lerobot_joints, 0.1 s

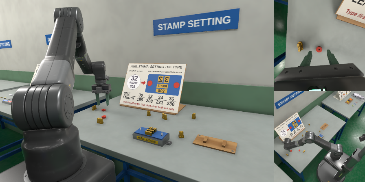R joints -38 60 62 0 58 17, 595 336 52, 0 0 -100, 36 -93 0, 51. Torso joints 518. Base. Camera -179 -455 392, 80 55 -24, 55 -83 -5
{"j1.pos": -38.1, "j2.pos": 59.7, "j3.pos": 61.9, "j4.pos": -0.1, "j5.pos": 58.3, "j6.pos": 16.9, "grip.pos": 46, "t1.pos": 517.6, "forward.pos": 0.0, "left.pos": 0.0, "turn_left.pos": 0.0}

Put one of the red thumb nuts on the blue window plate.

{"j1.pos": -38.1, "j2.pos": 60.6, "j3.pos": 62.1, "j4.pos": -0.1, "j5.pos": 57.2, "j6.pos": 16.9, "grip.pos": 46, "t1.pos": 517.6, "forward.pos": -0.1, "left.pos": 0.0, "turn_left.pos": 0.0}
